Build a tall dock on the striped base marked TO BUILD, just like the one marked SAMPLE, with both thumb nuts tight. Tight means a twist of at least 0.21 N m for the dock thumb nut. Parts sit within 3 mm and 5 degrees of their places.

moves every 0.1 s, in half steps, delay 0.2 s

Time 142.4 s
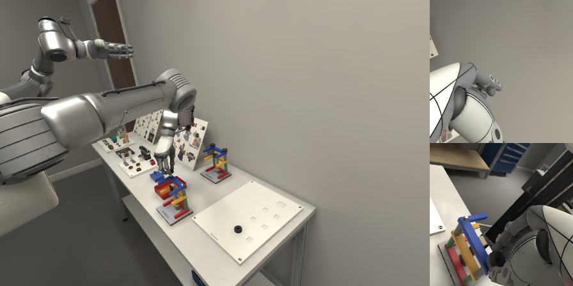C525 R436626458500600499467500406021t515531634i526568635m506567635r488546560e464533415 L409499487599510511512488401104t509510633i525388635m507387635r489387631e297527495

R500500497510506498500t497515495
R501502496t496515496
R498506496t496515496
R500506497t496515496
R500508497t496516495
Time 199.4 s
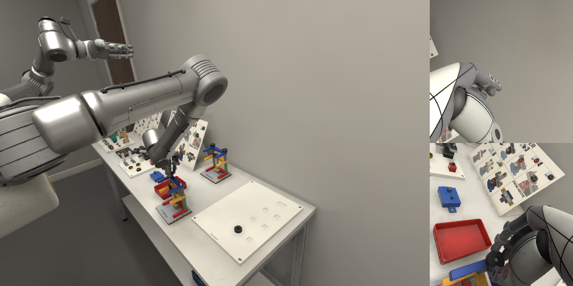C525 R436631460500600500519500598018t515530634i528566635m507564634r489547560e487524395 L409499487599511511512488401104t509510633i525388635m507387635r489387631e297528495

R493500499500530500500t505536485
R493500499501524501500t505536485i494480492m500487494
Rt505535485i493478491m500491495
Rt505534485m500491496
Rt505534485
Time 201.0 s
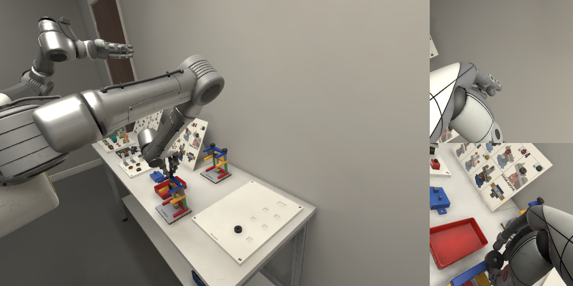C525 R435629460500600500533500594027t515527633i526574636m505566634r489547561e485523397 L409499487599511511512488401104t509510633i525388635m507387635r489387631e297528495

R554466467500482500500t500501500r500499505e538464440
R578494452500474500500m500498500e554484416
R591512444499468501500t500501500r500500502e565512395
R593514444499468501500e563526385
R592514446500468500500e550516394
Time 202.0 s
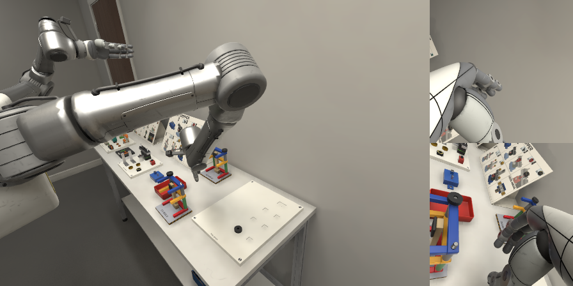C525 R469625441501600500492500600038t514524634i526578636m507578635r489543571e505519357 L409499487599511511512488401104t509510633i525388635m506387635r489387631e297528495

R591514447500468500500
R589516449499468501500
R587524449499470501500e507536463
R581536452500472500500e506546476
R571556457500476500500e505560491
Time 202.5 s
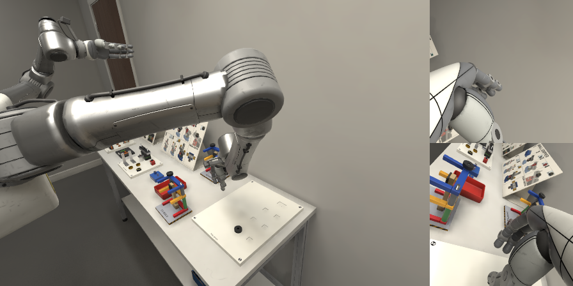C525 R493629428500600500464500593038t514524634i526578636m507578635r489543571e508521340 L409499486599511511512488401104t509510633i525388635m506387635r489387631e297528495

R558568466500480500500
R538578475499486499500
R521578486500492500500
R508566494
R500546497
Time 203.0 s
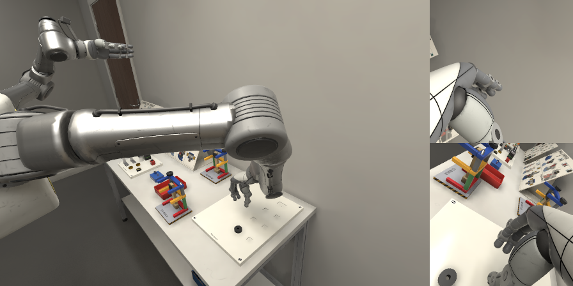C525 R511645418500600500445500583038t514524634i526578636m507578635r489543571e509536337 L409499486599511511512488401104t509510633i525388635m507387635r489387631e297528495

R497524500500500497500
hold
R497500500
hold
hold
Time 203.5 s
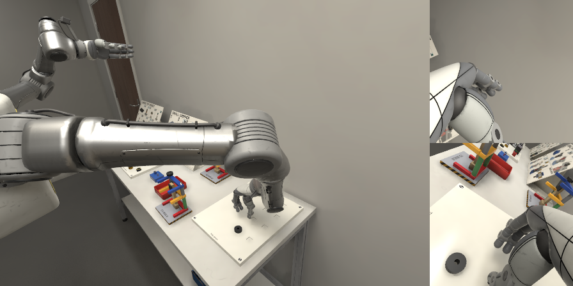C525 R512656417500600500444500583038t514524634i526578636m507578635r489543571e509546339 L409499486599511511512488401104t509510633i525388635m507387635r489387631e297528495

hold
R497498497
R497496497
R497488497500502500500
R496480496500506500500
R494484492500514500500
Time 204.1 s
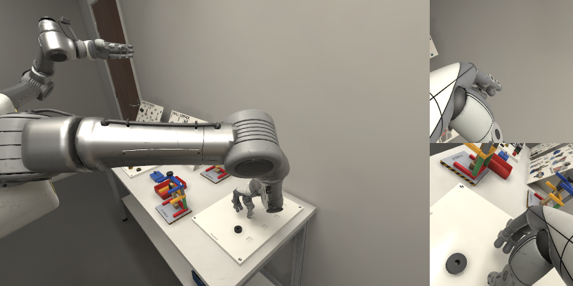C525 R512655417500600500444500583038t514524634i526578636m507578635r489543571e509545339 L409499487599511511512488401104t509510633i525388635m507387635r489387631e297528495

R491492489500524500500
R489498485500530500500
R489500485500534500500
R488502484500536500500
R488502484501536499500
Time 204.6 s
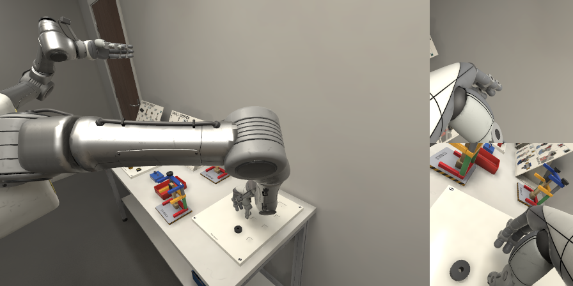C525 R511653415500600500461500592038t514524634i526578636m507578635r489543571e509543333 L409499487599511511512488401104t509510633i525388635m506387635r489387631e297528495

R488502484501534499500
R488502484501534499500
R488502484501536499500
R488502484500536500500
R488502484500536500500
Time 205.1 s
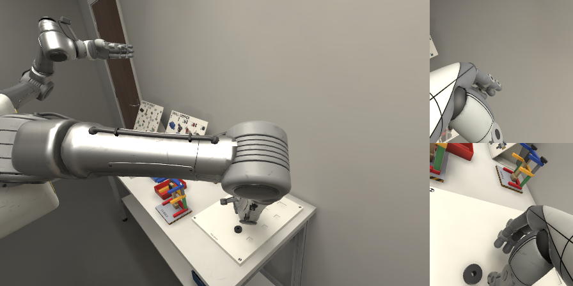C525 R508654411500600500492500600038t514524634i526578636m507578635r489543571e508545322 L409499487599511511512488401104t509510633i525388635m507387635r489387631e297528495

R488502484501534499500
R486502485501532499500
R489500488500528500500
R491500492500520500500
R493500493501514499500
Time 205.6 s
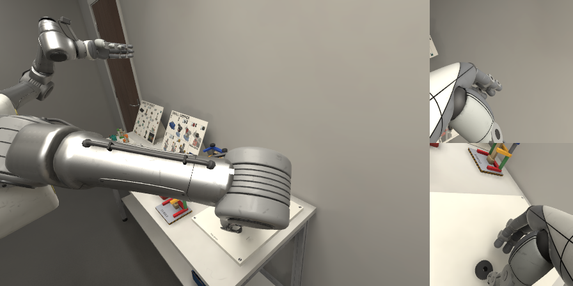C525 R505655407500600500524500597038t514524634i526578636m507578635r489543571e506551313 L409499486599511511512488401104t509510633i525388635m507387635r489387631e297528495

R494500495501508499500
R497500497500504500500
hold
hold
hold
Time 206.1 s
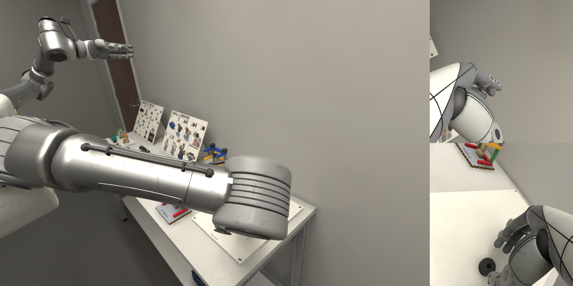C525 R505656406500600500533500594038t514524634i526578636m507578635r489543571e505553311 L409499487599511511512488401104t509510633i525388635m507387635r489387631e297528495

hold
hold
R497496500
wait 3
R499506499
R499516499
R499526499
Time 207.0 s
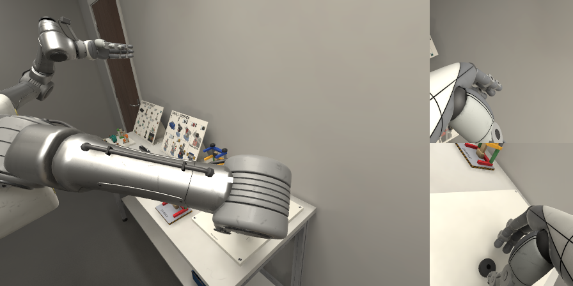C525 R505656406500600500533500594038t514524634i526578636m507578635r489543571e505553311 L409499487599511511512488401104t509510633i525388635m507387635r489387631e297528495

R499530499
R499528499
R497524497
R499512499
R497504500
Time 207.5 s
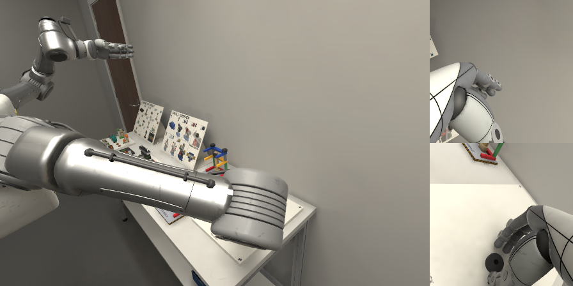C525 R505663406500600500533500594038t514524634i526578636m507578635r489543571e504559312 L409499487599511511512488401104t509510633i525388635m507387635r489387631e297528495

hold
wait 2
Rt501503500i500496500m500497500
R497498497t501505500i500494500m500495500
Ri500494500
Rt501504500i500494500m500495500
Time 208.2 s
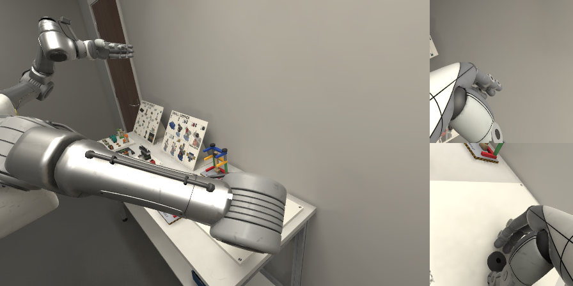C525 R505664406500600500533500594037t514524634i526577636m507577635r489543571e504560312 L409499487599511511512488401104t509510633i525388635m507387635r489387631e297528495

Rt501504500i500494500m500495500
Rt501504500i500494500m500495500
Rt500499500m500498500
Rt500506499i499497499m500498499r500500499
R499498499t501514497i498495498m500495498r500500497
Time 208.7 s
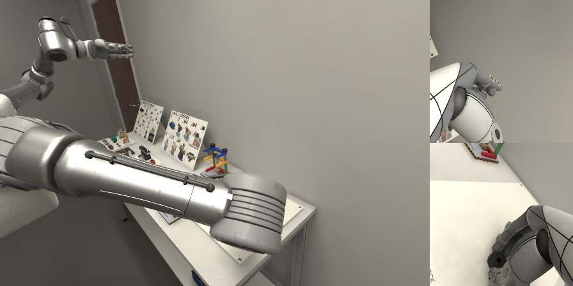C525 R505664406500600500533500594024t515529635i526568636m507570636r489543571e504560312 L409499487599511511512488401104t509510633i525388635m507387635r489387631e297528495

R499494499t502520494i498493497m500493497
R499482499t502518494i499492497r500500497
R496470502500498500500t502518495i499490497m499491497r500500497
R482456511500492500500t501517495r500500497
R467446519500484500500t501517495r500500497
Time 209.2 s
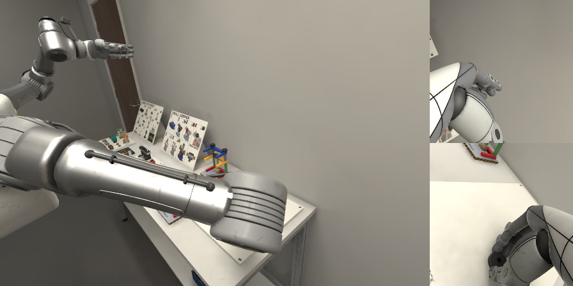C525 R505663406500600500533500594021t515532634i526568635m507570635r489543568e504559312 L409499487599511511512488401104t509510633i525388635m507387635r489387631e297528495

R446446530500474500500t501517495r500501497
R435450539500466500500t501517495r500501497e515456543
R431452543500464500500t501517495r500501497
R430452545500462500500t501518495
R427452542499462501500t501517495r500501498
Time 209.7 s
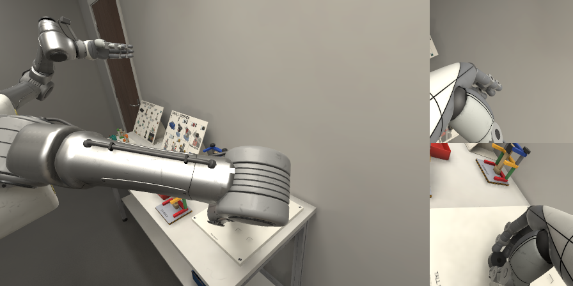C525 R495651412500600500516500599021t515531634i526567635m506569635r489544563e507550316 L409499486599511511512488401104t509510633i525388635m506387635r489387631e297528495

R427452542499464501500t501517495
R428452541499464501500t501517495r500502499
R430452542500462500500t501518495
R429454543500462500500t501518495
R429454543499464501500t501517495
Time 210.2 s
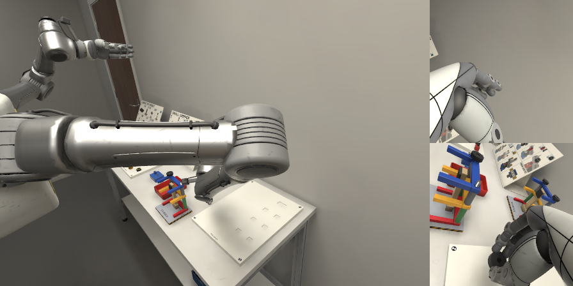C525 R476639423500600500482500598021t515531634i526567635m506569635r489546560e509539331 L409499487599511511512488401104t509510633i525388635m507387635r489387631e297528495

R430452542499464501500t501517495
R430452542500464500500t501517495
R433456539500466500500t501518495
R442466534497470500500t500518495
R460492523497480500500t500517495
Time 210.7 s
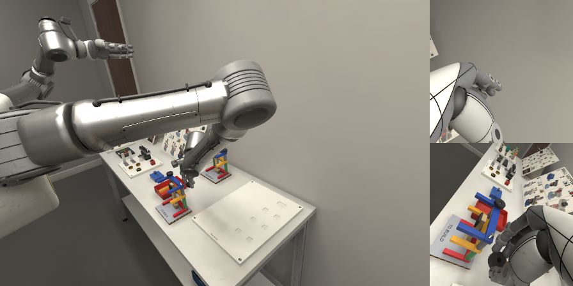C525 R458627435500600500450500587021t515531634i526567635m506569635r489547560e507524352 L409499487599511511512488401104t509510633i525388635m507387635r489387631e297528495

R478514512500488500500t500517495
R493518502t500518495
R498508496t500518495
R498502496t500518495
Rt500518495
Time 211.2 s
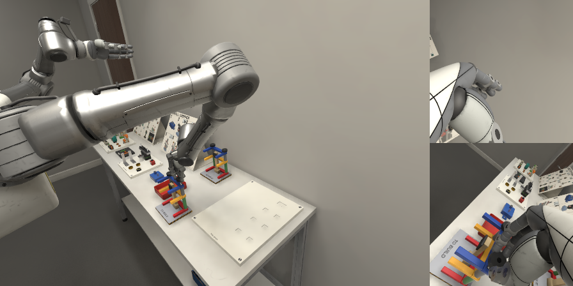C525 R449625441500600500436501577021t515531634i526567635m506569635r489547560e502519366 L409499487599511511512488401104t509510633i525388635m507387635r489387631e297528495

Rt500518495
Rt500518495
Rt500518495
R501502499503498497500t500518495
R501504499505496494500t500518495
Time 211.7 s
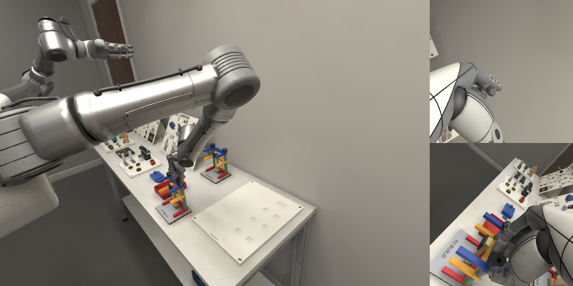C525 R449626440500600500436500577021t515531634i526567635m506569635r489547560e503519365 L409499487599511511512488401104t509510633i525388635m506387635r489387631e297528495

R499506499t500517495
R497508497t500517495
R497508497t500518495
R499508499t500518495
R499508499t499518495
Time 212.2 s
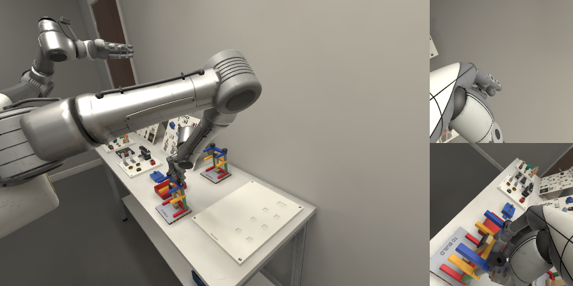C525 R449627441503600502435500576021t515531634i526567635m506569635r489547560e503522365 L409499487599511511512488401104t509510633i525388635m507387635r489387631e297528495

R500508497t499518495
Rt499518495i498492498
R499502499t499518495
Rt499518495
Rt499518495
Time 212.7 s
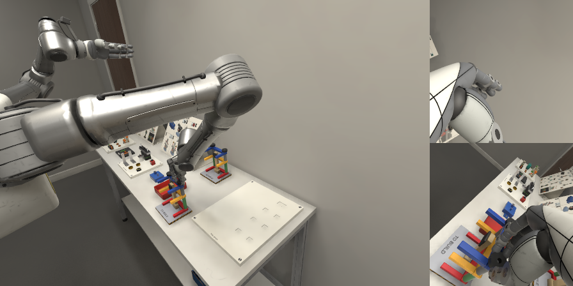C525 R449629441503600502435500576020t515531634i526566635m506568635r489547560e503524365 L409499487599511511512488401104t509510633i525388635m507387635r489387631e297528495

R499502499500504500500t499517495i499493498
R499502499500526500500t499516495i499494498m500493497e510532480
R500500500500550500500t499515496m501494497
R499500499501566499500t499515496i499495498
R500500497503574500500t498514496i499496499m500495498e507582471
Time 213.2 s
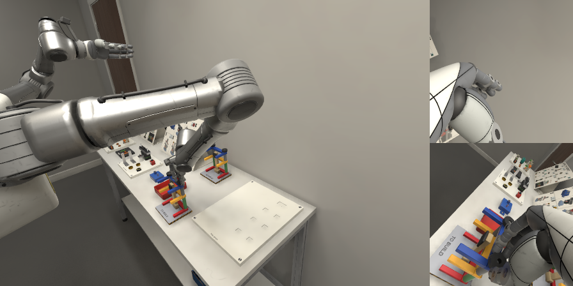C525 R449629441503600501445500583021t515530634i526565635m506568635r489547560e504526363 L409499487599511511512488401104t509510633i525388635m506387635r489387631e297528495

R499502499503580500500t498514497
R497502500501586499500t498513497
R499502499501594499500t498513497e482562541
R499502499500600500500t498513496
R497502500500602500500t498513496
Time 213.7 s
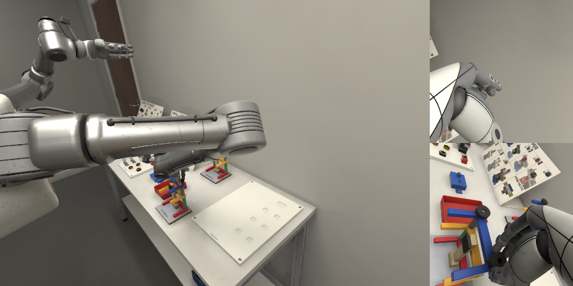C525 R449629441503600500513500599021t515530634i526566636m507569635r489547560e506545358 L409499487599511511512488401104t509510633i525388635m507387635r489387631e297528495

R499502499500602497500t498513497e456562579
R499502499498602496500t498513497
R499502499497602497500t498513497e448544579
R499502499499598499500t498513496e453496585
R499502499500588497500t498512497e459462584
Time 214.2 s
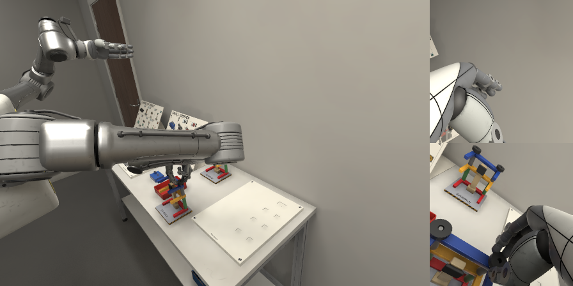C525 R450629441501600498587500550021t515531634i526567636m507569635r489547560e497561374 L409499487599511511512488401104t509510633i525388635m507387635r489387631e297528495

R499502499497556497500t498512497
Rt497512497
Rt497512497i499494498
R498502496500500500500t497511497
Rt497512497
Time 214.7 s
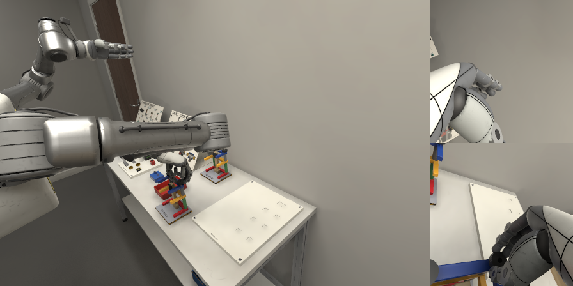C525 R450629441501600496600499501021t515531634i526567636m507570635r489547560e489558388 L409499487599511511512488401104t509510633i525388635m506387635r489387631e297528495

R499498499t497512497
Rt497512497
Rt497512497
Rt497512497
R500498497t497512497
Rt497512497
Rt497512497
Rt497512497
Rt497511497i499495499
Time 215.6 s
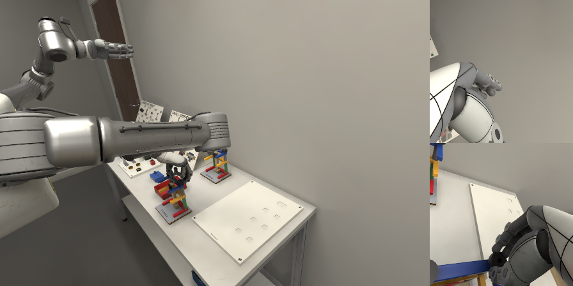C525 R450629441501600496600499501021t515531634i526567636m507570635r489547560e489558388 L409499487599511511512488401104t509510633i525388635m506387635r489387631e297528495

R499500499t498505499i500497499m500497499
R499502499500498500500t500499500i500500499m500501500e499488507
R497502497500488500500i500501500e503468508
R497500497500476500500t500499500
R498498496500448500500t500499500i500501500m500501500e518462486
R500498494501416501500t500498500i500501500m500501500
R500496494501394501500t499495500i499506500m500505500r500499501
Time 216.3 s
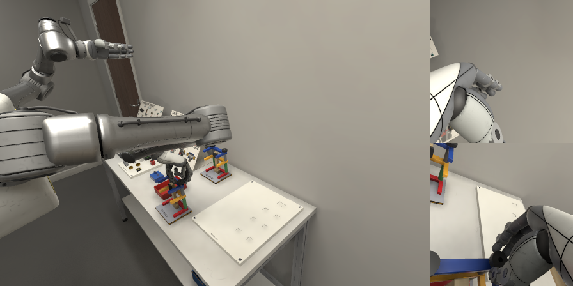C525 R449629441501600496599499514024t515530634i526569636m507571635r489547560e489553389 L409499487599511511512488401104t509510633i525388635m507387635r489387631e297528495

R501498493501388501500t499494500i499509500m500507500r500498505
R503498494503386503500t499496500i500507500m500505500r500497507
R503498494502386504500t500499500m500501500r500498507e542452411
R503496497500388503500r500499506
R501496499502390504500e522442442
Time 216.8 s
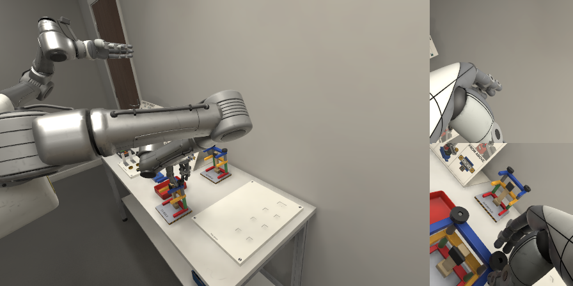C525 R449630441504600498545500589038t514523634i526577636m507578635r489544566e500543373 L409499487599511511512488401104t509510633i525388635m506387635r489387631e297528495

R501496499502396504500
R503496497502404504500r500500501
R504496498499408504500
R504496498499408504500
R500496500499402501500e460444580
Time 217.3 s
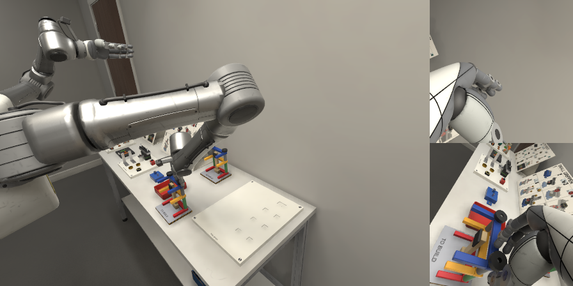C525 R450630441503600501454500589037t514524634i526578636m507577635r489543571e504528363 L409499487599511511512488401104t509510633i525388635m507387635r489387631e297528495

R500498500499394501500
R500498497497390500500e452492592
R499496501496388502500e459526581
R500500500496388499500e464554573
R501502499496388499500e460560572
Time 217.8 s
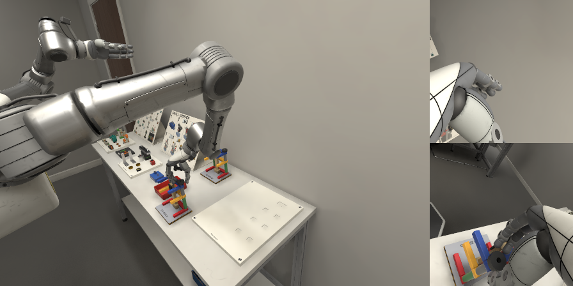C525 R449629441500600503401500515037t514524634i526578636m507577635r489543571e495517380 L409499487599511511512488401104t509510633i525388635m507387635r489387631e297528495

R501500499497388497500e450544573
R500498500497386497500
R497498500497386497500
R494496500497388497500
R496498499498416496500
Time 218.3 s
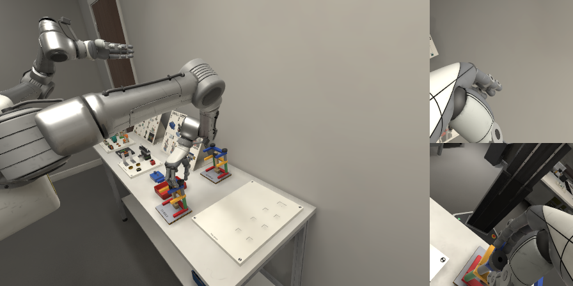C525 R450629441499600502437501423037t514524634i526578636m507577635r489543571e485526397 L409499487599511511512488401104t509510633i525388635m507387635r489387631e297528495

R497498500498460496500
hold
hold
R503498497500500500500
R500498497
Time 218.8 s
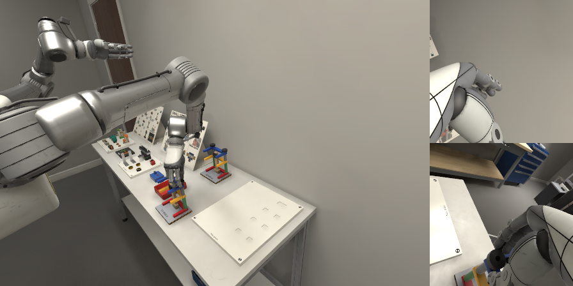C525 R449629441500600500480500402037t514524634i526578636m507577635r489543571e474525407 L409499487599510511512488401104t509510633i525388635m507387635r489387631e297528495

Rt500503500i500497500m500498500
Rt501505500i500494500m500495500
Rt501505500i500494500m500495500
Rt501505500i500494500m500495500
Rt501504500i500494500m500495500
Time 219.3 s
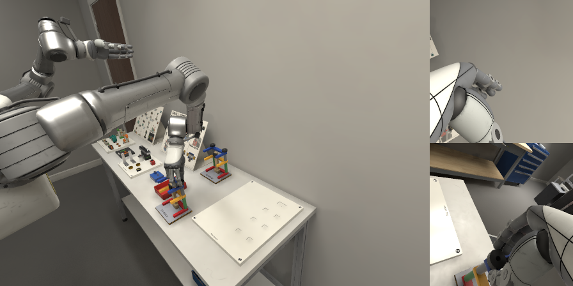C525 R449629441500600500480500402030t515527634i526573636m507574635r489543571e474525407 L409499487599510511512488401104t509510633i525388635m507387635r489387631e297528495

Rt501504500i499498500m500495500
R503498497500510500500t500499500i499499499m500495500
R503498497500550500500t500502500i499495499m500499500
R503500497500590500500t501507498i500493498m500498498r500500499e549518458
R503500497501610501500t501511497i499492498m500496497r500500497
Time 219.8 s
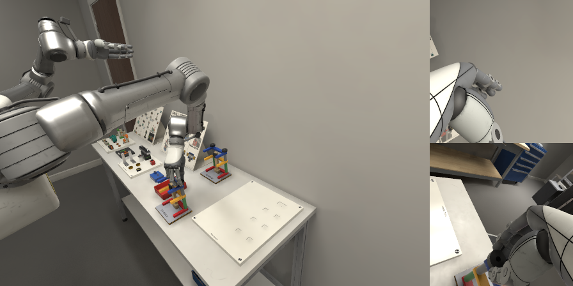C525 R449629441500600500473500404024t515530635i526571636m507568636r489543571e475525407 L409499487599510511512488401104t509510633i525388635m506387635r489387631e297528495

R503498497503616500500t501513496i499492498m500494497
R503498494503616500500t501512497r500500497
R500498494501614501500t501512497m500495499r500500497e561498415
R500498494503614503500t501512497r500500497
R501498493503614503500
